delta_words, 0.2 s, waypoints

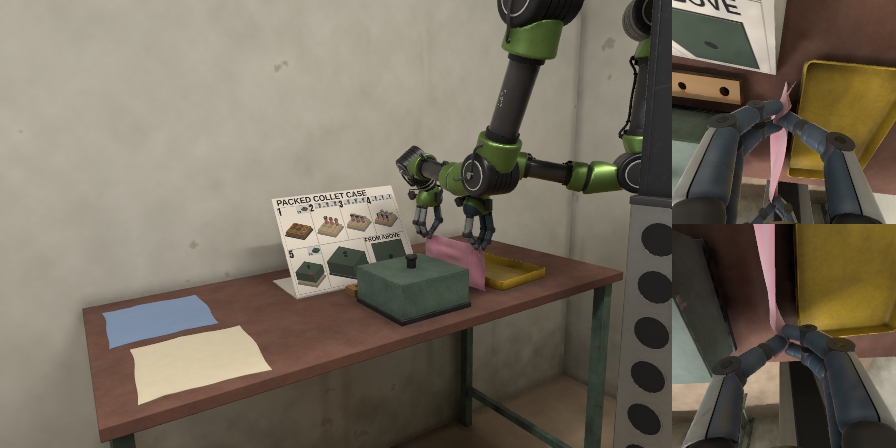R 378 347 1322, 3 100 1, 84 -3 54, 0, tips 0 -5 142, 12 6 145, -12 7 145. L 272 346 1485, -2 100 -2, 84 3 54, 0, tips 0 3 141, 12 -9 144, -12 -7 144. Base. Camera 474, -1 20 98, 100 4 0

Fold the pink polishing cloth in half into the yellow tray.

R left 3 up 22 near 2t500519489i500485492m500484493 L left 3 up 22 near 1t500484490i500512494m500516493 B500500500
